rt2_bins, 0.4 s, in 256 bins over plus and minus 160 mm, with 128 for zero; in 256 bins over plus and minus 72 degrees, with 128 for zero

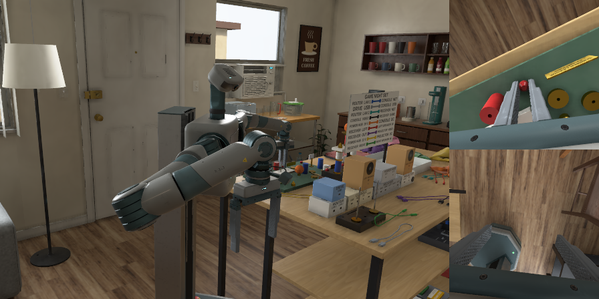R 283 -542 234, 0 -1 -100, -63 -78 0, 128. L 293 898 32, 0 0 -100, 82 57 0, 18. Base. Camera 376 -1464 712, -19 95 -24, 98 20 3

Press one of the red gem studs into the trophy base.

0 128 128 128 128 128 128 0 129 125 145 128 128 128 233 128 128 128
